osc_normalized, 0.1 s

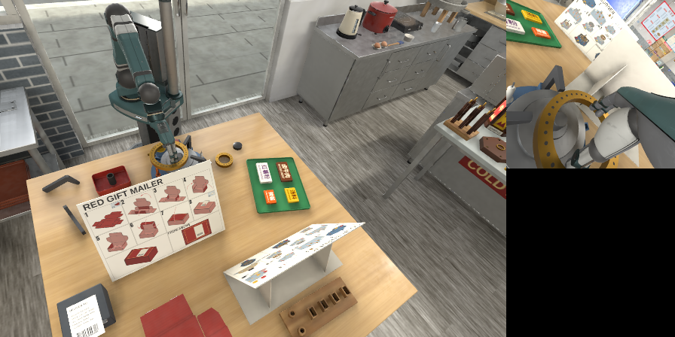R 369 452 147, 3 -2 -100, 54 84 0, 85, tips 15 5 127, 24 106 124, 6 105 126. Base. Camera 980 984 1007, -63 -17 -76, -41 90 13

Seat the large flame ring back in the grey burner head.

[-0.007, 0.002, -0.034, -0.018, -0.033, 0.050, -1.00, 0.000, 0.000, 0.000, 0.000, 0.000, 0.000, 0.000, 0.000, 0.000, 0.000, 0.000, 0.000]
